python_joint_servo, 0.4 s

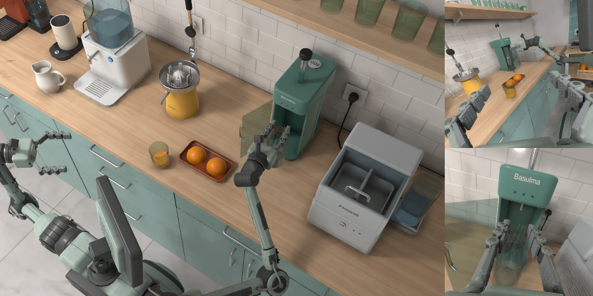R joints 70 35 -35 106 -156 70 37, 740 -189 232, 99 9 -10, 9 -100 0, 39. L joints 11 55 76 128 -47 90 2, 275 316 244, 62 -78 -7, -78 -62 -1, 116. Torso joints 241. Camera -139 -551 1416, 48 33 -81, 56 -83 0
right.servo_j([1.226, 0.616, -0.606, 1.848, -2.725, 1.227, 0.650])
right.gripper.move(0.039)
left.servo_j([0.193, 0.967, 1.320, 2.240, -0.816, 1.577, 0.032])
left.gripper.move(0.116)
torso.move(0.241)

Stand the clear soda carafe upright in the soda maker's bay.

right.servo_j([1.236, 0.595, -0.616, 1.797, -2.734, 1.196, 0.637])
right.gripper.move(0.000)
